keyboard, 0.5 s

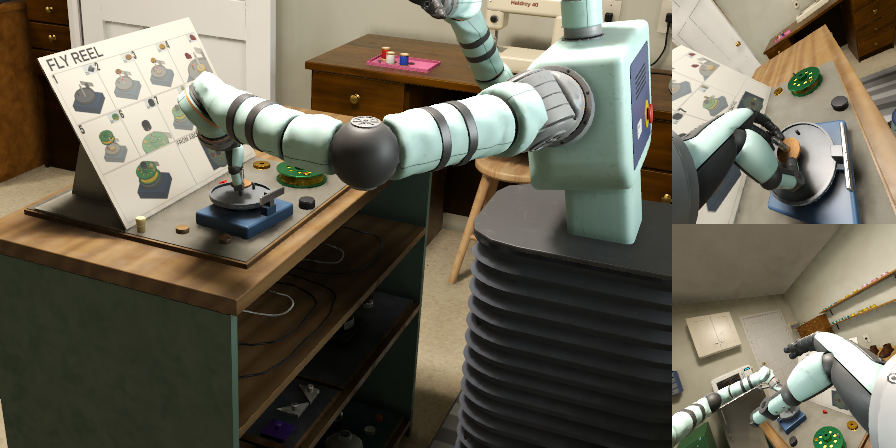R 163 269 1651, -9 14 -99, -92 -40 3, 81, tips 13 -10 103, 18 89 104, 3 90 105. L -142 526 1351, 17 98 4, 9 2 -100, 17, tips 14 -18 91, 14 -59 92, 5 -37 55. Camera 601, 1 40 92, 100 -3 0

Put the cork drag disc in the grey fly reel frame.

L> d1 f16 x15 index 0 -1 0
